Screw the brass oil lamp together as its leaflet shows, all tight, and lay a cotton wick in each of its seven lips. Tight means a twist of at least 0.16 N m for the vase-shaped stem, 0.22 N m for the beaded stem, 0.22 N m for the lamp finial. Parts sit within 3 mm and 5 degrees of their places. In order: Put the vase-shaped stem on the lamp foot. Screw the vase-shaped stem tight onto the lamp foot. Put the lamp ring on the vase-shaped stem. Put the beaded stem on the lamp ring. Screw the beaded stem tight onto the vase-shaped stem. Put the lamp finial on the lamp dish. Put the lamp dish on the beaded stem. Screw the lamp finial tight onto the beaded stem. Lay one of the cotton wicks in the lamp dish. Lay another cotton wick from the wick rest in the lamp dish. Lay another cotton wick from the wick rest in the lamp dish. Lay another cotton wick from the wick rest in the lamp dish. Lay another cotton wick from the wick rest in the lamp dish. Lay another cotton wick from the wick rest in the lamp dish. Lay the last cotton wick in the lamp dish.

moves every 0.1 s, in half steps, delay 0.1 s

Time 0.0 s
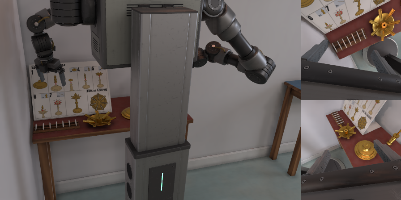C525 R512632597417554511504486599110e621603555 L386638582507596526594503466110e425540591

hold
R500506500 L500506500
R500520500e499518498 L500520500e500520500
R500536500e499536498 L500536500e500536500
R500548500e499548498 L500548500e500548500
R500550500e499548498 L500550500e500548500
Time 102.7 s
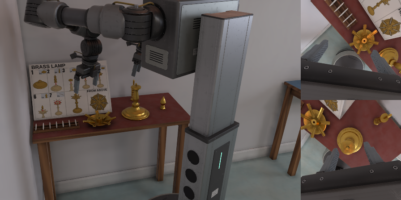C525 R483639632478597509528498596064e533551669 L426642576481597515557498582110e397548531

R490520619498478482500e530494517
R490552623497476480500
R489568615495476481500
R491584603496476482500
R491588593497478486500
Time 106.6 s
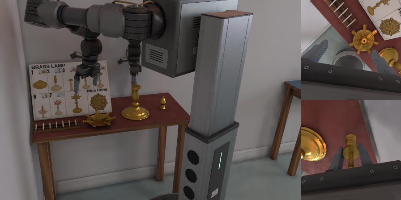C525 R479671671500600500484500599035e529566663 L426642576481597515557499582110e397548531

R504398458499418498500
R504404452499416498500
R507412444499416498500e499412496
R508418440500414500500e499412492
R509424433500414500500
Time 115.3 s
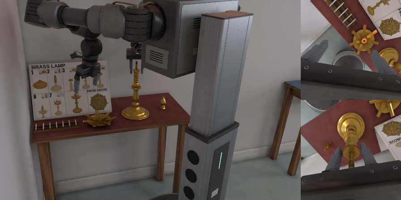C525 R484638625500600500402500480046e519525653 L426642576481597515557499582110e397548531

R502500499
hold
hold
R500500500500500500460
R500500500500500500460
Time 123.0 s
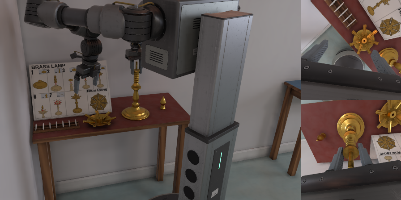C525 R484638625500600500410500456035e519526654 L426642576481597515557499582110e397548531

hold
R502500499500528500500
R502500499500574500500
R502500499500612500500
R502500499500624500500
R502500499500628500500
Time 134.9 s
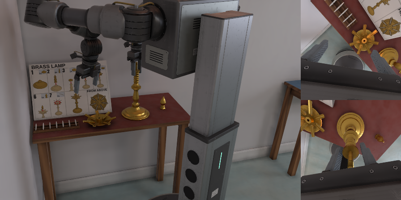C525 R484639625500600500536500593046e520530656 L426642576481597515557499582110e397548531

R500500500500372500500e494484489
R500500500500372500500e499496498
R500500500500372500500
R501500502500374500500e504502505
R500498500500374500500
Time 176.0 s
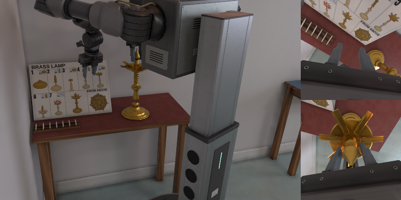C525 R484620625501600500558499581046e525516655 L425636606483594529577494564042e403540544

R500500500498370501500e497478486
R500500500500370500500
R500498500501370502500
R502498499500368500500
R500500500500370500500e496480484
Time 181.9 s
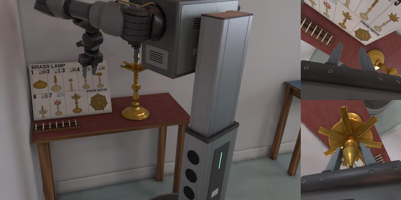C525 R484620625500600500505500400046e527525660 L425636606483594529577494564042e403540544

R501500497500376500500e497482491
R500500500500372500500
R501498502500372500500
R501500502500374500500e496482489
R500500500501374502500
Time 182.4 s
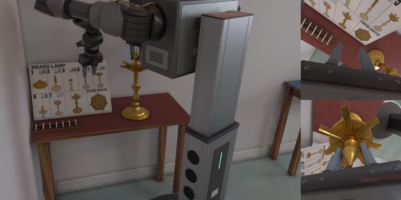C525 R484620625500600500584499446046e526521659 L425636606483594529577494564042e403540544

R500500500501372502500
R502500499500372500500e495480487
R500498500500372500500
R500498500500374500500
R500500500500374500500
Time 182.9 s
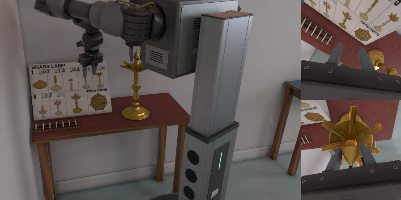C525 R484620625500600500581500559046e526516656 L425636606483594529577494564042e403540544

R500500500500374500500e498480488
R500500500500372500500
R500498500501374502500
R500498500501374502500e497480486
R502500499500372500500
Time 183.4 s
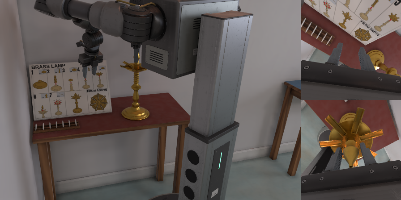C525 R484620625500600500486500599046e525511652 L425636606483594529577494564042e403540544

R502500499500372500500
R500500500500372500500e499498498
R500500500500374500500
R500500500500372500500
R502500499500370500500e500502500
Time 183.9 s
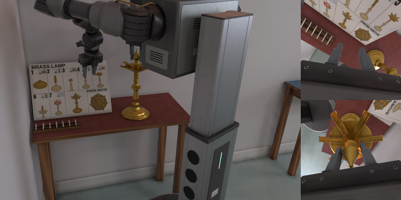C525 R484620625500600500410500544046e524510651 L425636606483594529577494564042e403540544

R502500499500372500500
R500500500500400500500
R500498500500446500500
hold
hold
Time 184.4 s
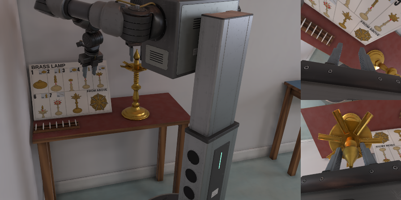C525 R484620625500600500410500456046e524509650 L425636606483594529577494564042e403540544

hold
R501500502500500500460
R500500500500500500460
R500500500500500500460
R500500500500500500460
R500500500500500500490
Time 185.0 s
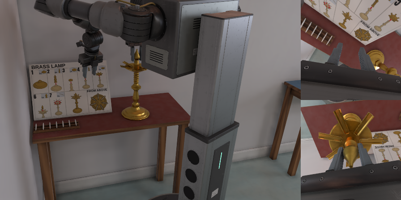C525 R484620625500600500410500456033e524509650 L425636606483594529577494564042e403540544

R500500500500500500490
R500500500500526500490
R500500500500574500500
R500500500500612500500
R500500500500626500500
R500500500500628500500
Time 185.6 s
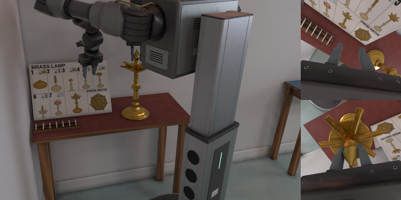C525 R484620625500600500400500496033e525511652 L425636606483594529577494564042e403540544

R500500500500628500500
R500500500500630500500e502516510
R502500499500628500500
R502500499500630500500
R502500499498628501500
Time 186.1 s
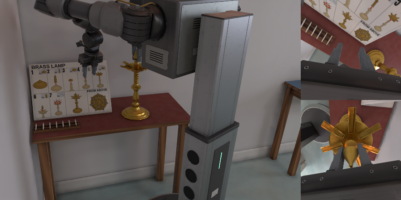C525 R484620625500600500461500592033e526517656 L425636606483594529577494564042e403540544

R502500499498628501500e504518511
R502500499498630501500
R502500499498628501500
R501500497498630501500e503518509
R501500497498630501500
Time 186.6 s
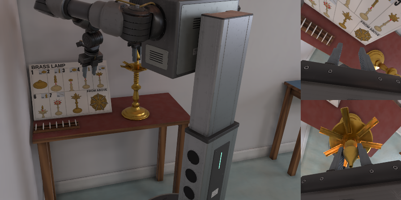C525 R484620625500600501565500576033e526521659 L425636606483594529577494564042e403540544

R501500497498630501500
R499500498498628501500
R499500498498628501500e503518508
R499500498500628500500
R499500498501630502500
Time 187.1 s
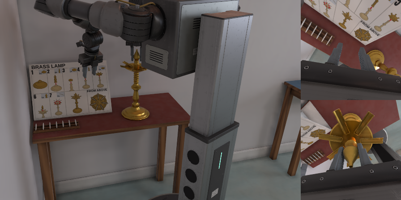C525 R484620625501600500597499477033e527526660 L425636606483594529577494564042e403540544

R499500498501630502500e502512506
R499500498501628502500e499492496
R499500498501630502500
R500500500500630500500e501504502
R500500500500604500500
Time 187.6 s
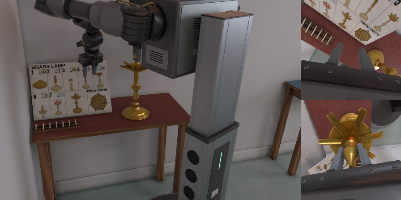C525 R484620625500600500534500406033e527526661 L425636606482594529577494564042e403540544

R500500500500554500500
R500500500500516500500
hold
hold
R500500500500500500513
hold
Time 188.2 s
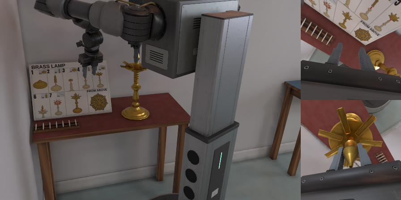C525 R484620625500600500488500401033e527528661 L425636606483594529577494564042e403540544

hold
hold
hold
hold
R500500500500474500500
R500500500500426500500
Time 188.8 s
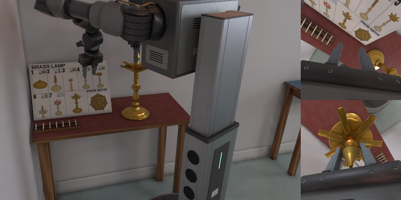C525 R484620625500600500488500401046e527528661 L425636606483594529577494564042e403540544

R500500500500388500500e497484492
R499500498500372500500
R499498498501370502500
R502498499500370500500e499478492
R502500499500370500500
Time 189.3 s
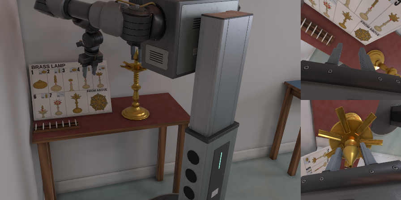C525 R484620625500600500575500434046e527525660 L425636606483594529577494564042e403540544

R500500500500368500500
R500500500500368500500e499478492
R501500502500370500500
R500498500500370500500
R499500498500368500500
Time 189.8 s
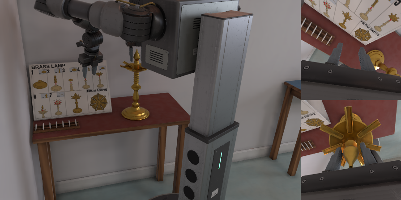C525 R484620625500600500587500548046e526519657 L425636606483594529577494564042e403540544

R500500500500368500500e498478488
R502500499500370500500
R502498499500370500500
R500498500500370500500e498480490
R500500500500370500500
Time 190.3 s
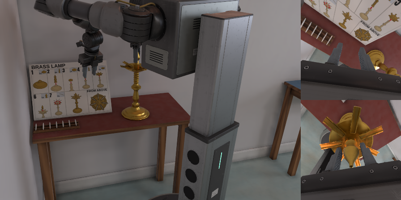C525 R484620625501600500506500600046e525515655 L425636606483594529577494564042e403540544

R500500500500370500500e497478486
R500500500500370500500
R500498500498370501500
R500500500498368501500e497480486
R500500500500370500500e499494496
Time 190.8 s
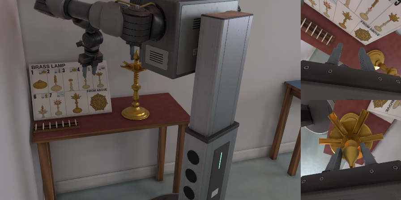C525 R484620625500600500413500549046e524511652 L425636606483594529577494564042e403540544

R500500500500370500500
R500500500500370500500
R501500502500396500500
R502500499500442500500
hold
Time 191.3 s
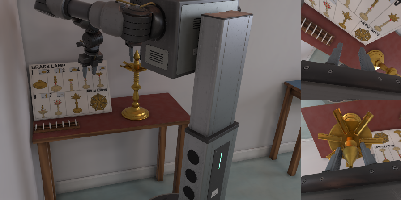C525 R484621625500600500412500453046e524509650 L425636606483594529577494564042e403540544

hold
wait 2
R500500500500500500460
R499500498500500500460
R500500500500500500460
R500498500500500500460
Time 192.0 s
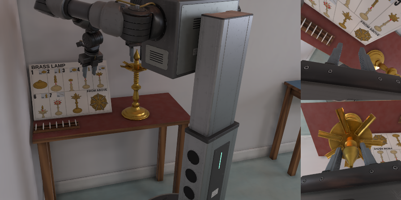C525 R484621625500600500413500450036e524509650 L425636606483594529577494564042e403540544

R500498500500500500467
hold
R500498500500508500500
R500498500500546500500
R500498500500588500500
R500500500500612500500
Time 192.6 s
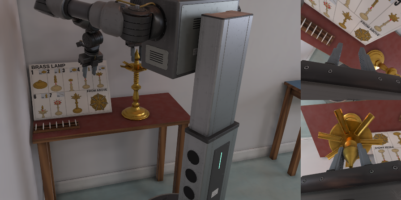C525 R484621625500600500405500468033e524510651 L425636606483594529577494564042e403540544

R500500500500618500500e505514513
R500500500500620500500
R500500500500620500500
R500500500500620500500
R500500500500620500500e504514511
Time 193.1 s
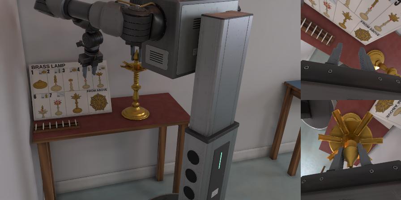C525 R484621625500600500417500555033e525514654 L425636606483594529577494564042e403540544

R502500499500620500500
R502500499500620500500
R502500499500620500500
R502500499500620500500e503514509
R502500499500620500500
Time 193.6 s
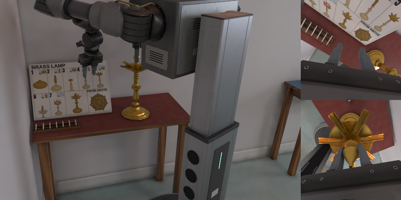C525 R484621625500600500503500600033e526518657 L425636606483594529577494564042e403540544

R502500499500618500500
R502500499500618500500
R499500498500620500500e500514506
R499500498500622500500
R501500497501620502500
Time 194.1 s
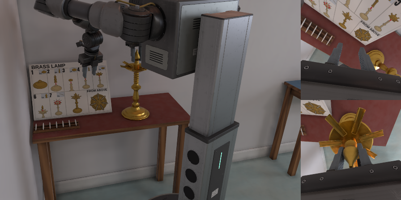C525 R484621625501600500592499539033e526523659 L425636606483594529577494564042e403540544

R502500499501620502500
R499500498500618500500e503512508
R499500498500618500500
R499500498500618500500
R500500500500610500500
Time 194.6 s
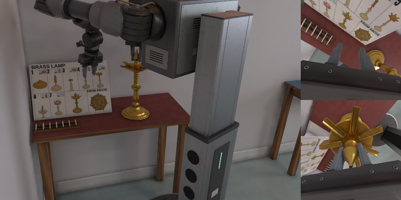C525 R484621625500600500582500443033e527527661 L425636606482594529577494564042e403540544

R500500500500598500500e503498501
R502500499500576500500e500482494
R502500499501562502500
R500500500500546500500
R502500499500536500500
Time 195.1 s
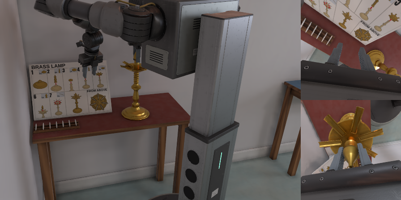C525 R484621625500600500531500405033e527526661 L425636606483594529577494564042e403540544

R502500499500532500500
R502500499500528500500
R500500500500524500500
R500500500500520500500
R500500500500518500500e500496500
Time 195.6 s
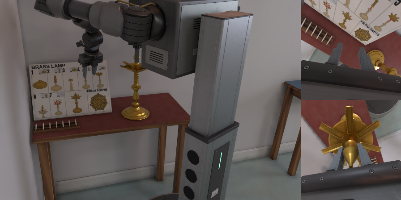C525 R484621625500600500505500400033e527528661 L425636606483594529577494564042e403540544

R500500500500516500500
R500500500500512500500
R500500500500510500500
hold
hold
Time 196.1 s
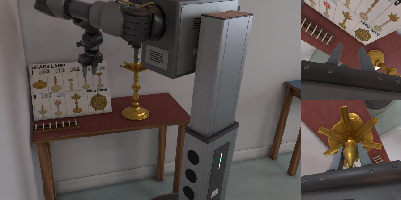C525 R484621625500600500495500400033e527527661 L425636606483594529577494564042e403540544

hold
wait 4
R502500499500512500500
R502500499500520500500
R500500500500526500500
R500500500500526500500
